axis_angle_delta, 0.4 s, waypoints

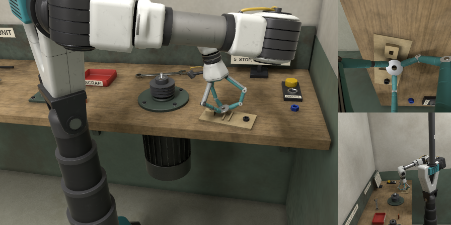R 497 -116 4, 13 -19 -97, 98 19 9, 34, tips 0 -23 165, 21 12 165, -21 11 165. Base. Camera -168 -813 598, 46 73 -51, 83 -56 -6

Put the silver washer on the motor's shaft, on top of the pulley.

position: -0.4 1.0 3.4; rotation: 0.88 -0.15 0.45 3.0; gripper: 2.0; thumb: 0.0 1.5 -0.8; index: -2.3 -0.8 -1.2; middle: 2.1 -1.1 -1.1
base: 0.0 0.0 0.0
